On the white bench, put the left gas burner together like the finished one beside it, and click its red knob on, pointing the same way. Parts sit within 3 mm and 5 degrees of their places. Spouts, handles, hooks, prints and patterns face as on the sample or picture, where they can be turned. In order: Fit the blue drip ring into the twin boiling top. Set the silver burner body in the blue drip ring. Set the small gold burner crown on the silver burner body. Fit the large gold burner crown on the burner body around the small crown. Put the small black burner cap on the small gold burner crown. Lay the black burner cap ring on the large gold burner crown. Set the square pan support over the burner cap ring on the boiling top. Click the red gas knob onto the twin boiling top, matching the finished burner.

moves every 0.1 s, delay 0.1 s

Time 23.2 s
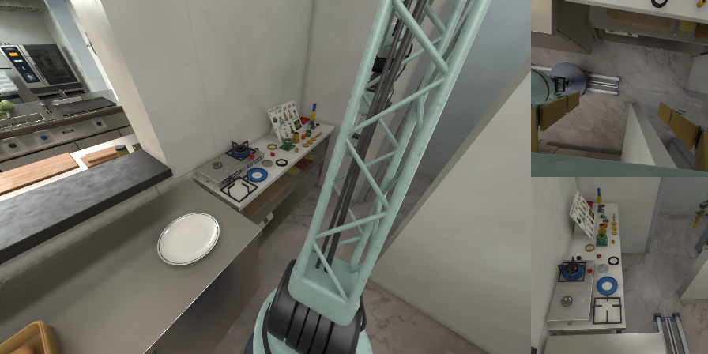C539 R602598429500600500562500579176e554455339

hold
B500497501
B500489505
B500479510
B500468514
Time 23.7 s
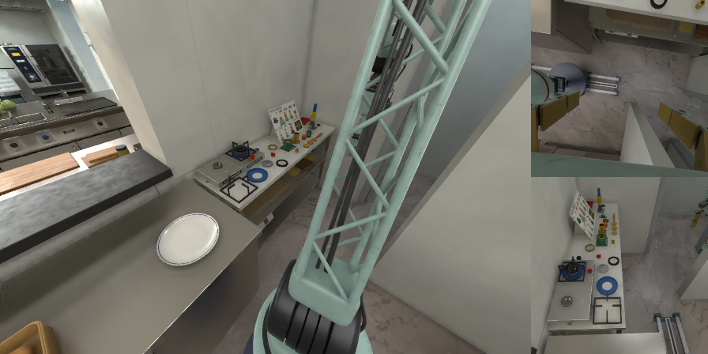C539 R602598429500600500562500579176e554455338

B499458518
B498449523
B498442526
B497438528
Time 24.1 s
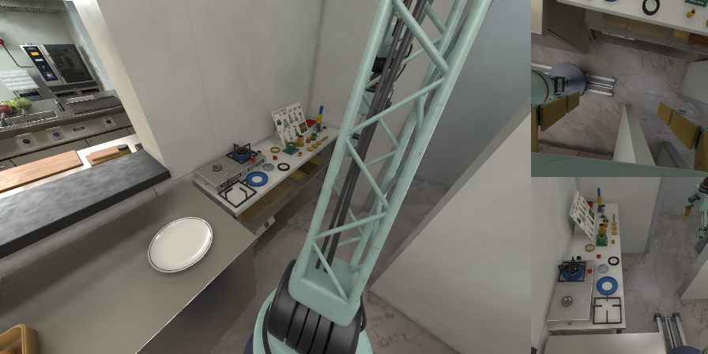C539 R602598429500600500562500579176e554455339

B495435529
B493435529
B492436529
B491439528
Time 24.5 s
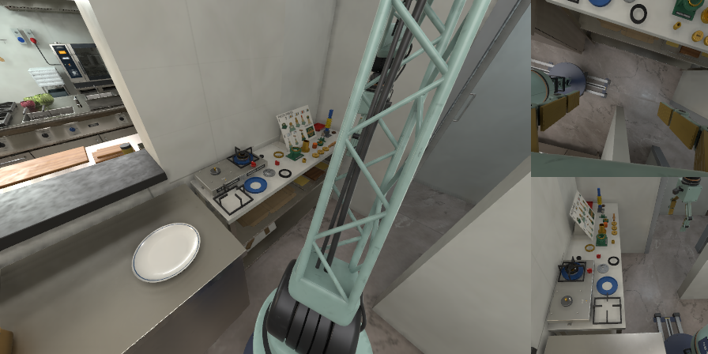C539 R602598429500600500562500579176e554455339

B491444525
B491450522
B492459519
B493468515
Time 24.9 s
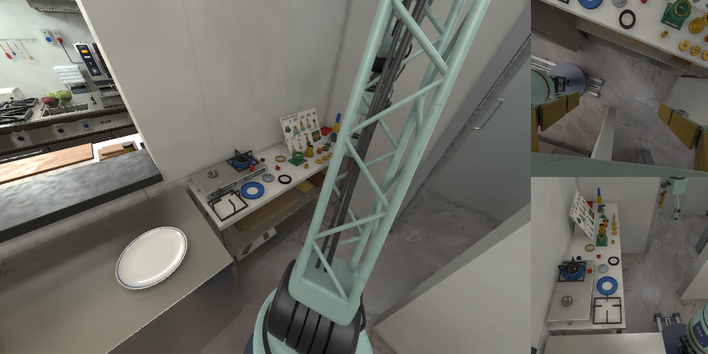C539 R602598429500600499562500579176e553455337

B495478510
B497489505
hold
hold
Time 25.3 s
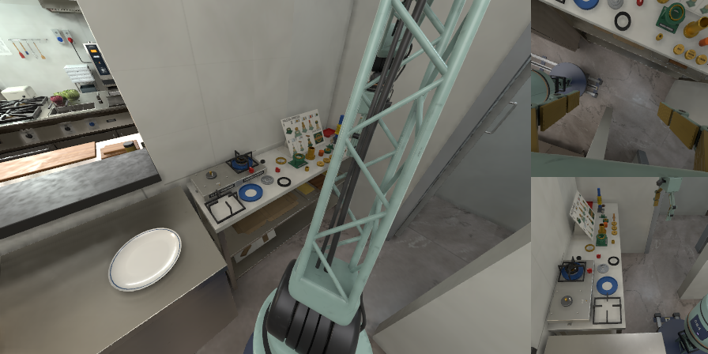C539 R602598429500600499562501579176e554455339

hold
hold
hold
hold
R494504501500499500500
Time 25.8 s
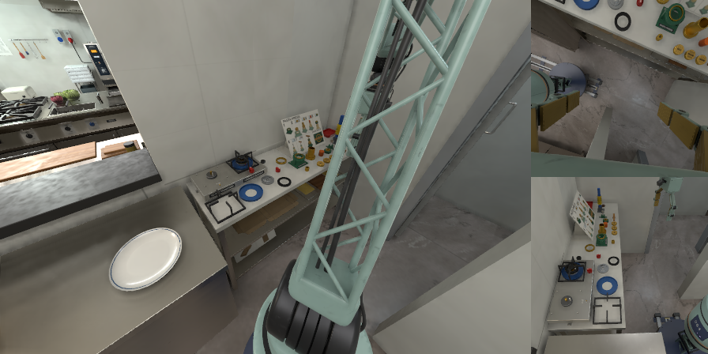C539 R602598429500600500562500579176e554455339

R486508502500498500488
R472516505500497500500
R462521507500496500500
R454526508500495500500
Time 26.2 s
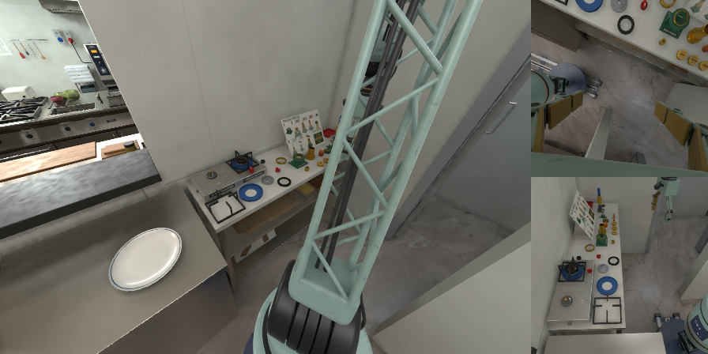C539 R594603431500600500559500581164e552455341

R452527508500494500500
R450528508500494501500
R450528508501495501500
R450528509501495501500
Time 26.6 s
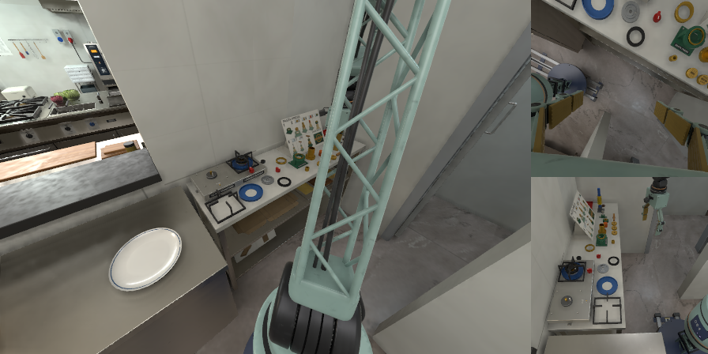C539 R571616435501600499552500585164e543457348

R450528508501494502500
R450529509500494502500
R451528508501494502500
R450528509501494502500
